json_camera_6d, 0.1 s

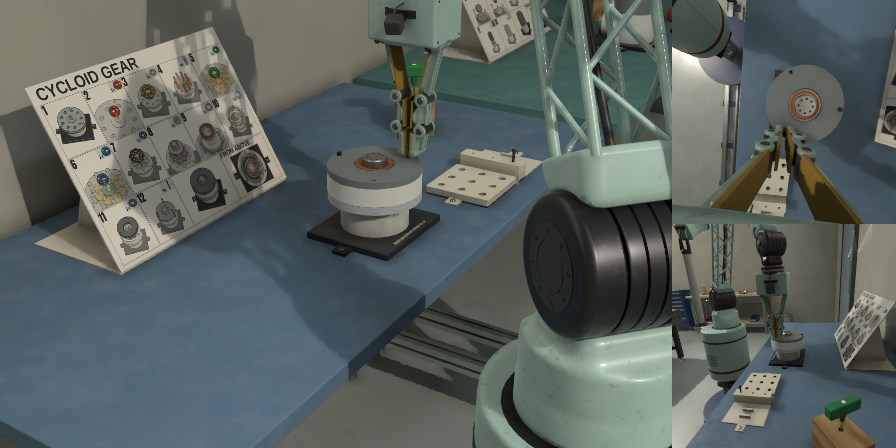R 121 -132 1438, 2 90 44, -81 -24 53, 6. Base. Camera 653, -2 -90 -44
{"arm": {"position": [0.121, -0.132, 1.438], "rotation": [-0.583, 0.365, -0.726, -0.812, -0.241, 0.531], "gripper": 0.006}, "base": [0.000, 0.000, 0.000]}

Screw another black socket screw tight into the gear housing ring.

{"arm": {"position": [0.121, -0.130, 1.439], "rotation": [-0.826, 0.260, -0.500, -0.564, -0.350, 0.748], "gripper": 0.000}, "base": [0.000, 0.000, 0.000]}
